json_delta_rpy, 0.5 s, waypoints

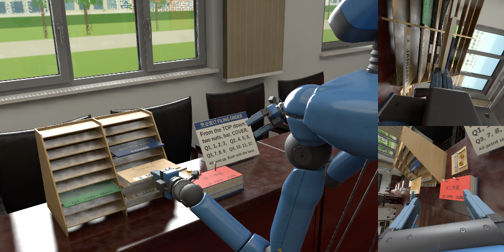R 589 -87 1031, 49 70 -51, 25 -68 -69, 94. L 620 367 942, 100 3 -2, 2 0 100, 5. Base. Camera -483 953 1509, 79 -53 -30, -57 -82 -3

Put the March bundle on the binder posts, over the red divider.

{"right": {"position": {"x": -0.2, "y": 0.0, "z": 0.1}}, "left": {"position": {"x": -8.9, "y": -199.3, "z": -11.1}, "rotation": {"roll": 0.2, "pitch": -0.6, "yaw": -1.8}, "grip": 0.00}, "base": {"forward": 0.0, "left": -0.1, "turn_left": 0.0}}
